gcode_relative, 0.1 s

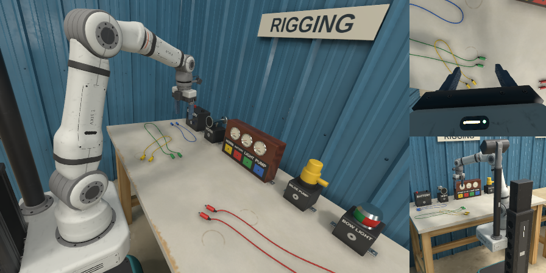R 494 204 216, 10 3 -99, 28 -96 0, 76. Base. Camera 81 -526 497, 55 72 -42, 82 -55 13

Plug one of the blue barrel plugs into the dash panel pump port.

G91 G1 X9.2 Y25.2 Z-11.7 A0.5 B-1.3 C5.4 S36.0
